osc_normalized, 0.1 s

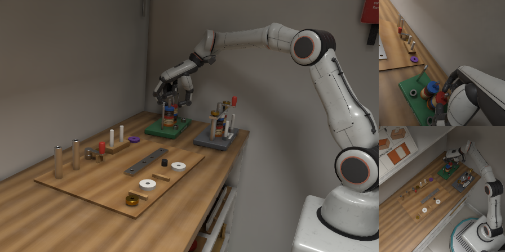R 735 -160 943, 0 0 -100, 84 54 0, 21, tips 24 37 155, 24 95 156, 9 64 89, -15 61 80, -31 59 72. Base. Camera 168 930 1276, 39 -87 -31, -90 -43 9

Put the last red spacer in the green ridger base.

[-0.010, 0.013, 0.076, 0.000, 0.000, 0.000, 0.69, -0.001, -0.009, 0.001, -0.001, 0.008, 0.001, 0.000, 0.000, 0.000, 0.000, 0.000, 0.000, 0.000, 0.000, 0.000, 0.000, 0.000, 0.000]
